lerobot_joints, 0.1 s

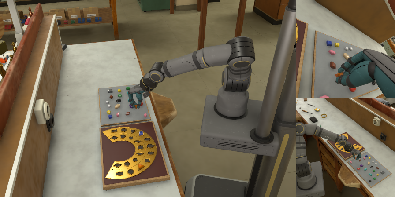R joints -96 39 -84 122 35 25 14, 464 116 54, 0 0 -100, 95 -32 0, 5, tips 13 29 105, 20 48 106, 5 45 106. Torso joints 532. Base. Camera 154 1106 808, 20 -79 -57, -97 -23 -3
{"j1.pos": -96.3, "j2.pos": 38.8, "j3.pos": -84.1, "j4.pos": 122.4, "j5.pos": 35.3, "j6.pos": 25.5, "j7.pos": 14.4, "grip.pos": 6, "thumb_x.pos": 13.4, "thumb_y.pos": 28.6, "thumb_z.pos": 105.4, "index_x.pos": 20.2, "index_y.pos": 47.6, "index_z.pos": 105.9, "middle_x.pos": 5.3, "middle_y.pos": 45.1, "middle_z.pos": 105.5, "t1.pos": 532.3, "forward.pos": 0.0, "left.pos": 0.0, "turn_left.pos": 0.0}

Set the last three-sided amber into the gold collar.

{"j1.pos": -101.6, "j2.pos": 53.9, "j3.pos": -84.3, "j4.pos": 113.4, "j5.pos": 37.1, "j6.pos": 39.0, "j7.pos": 33.5, "grip.pos": 1, "thumb_x.pos": 13.3, "thumb_y.pos": 38.4, "thumb_z.pos": 102.6, "index_x.pos": 19.1, "index_y.pos": 43.0, "index_z.pos": 104.1, "middle_x.pos": 5.2, "middle_y.pos": 42.0, "middle_z.pos": 103.9, "t1.pos": 532.3, "forward.pos": 0.0, "left.pos": -0.1, "turn_left.pos": 0.0}
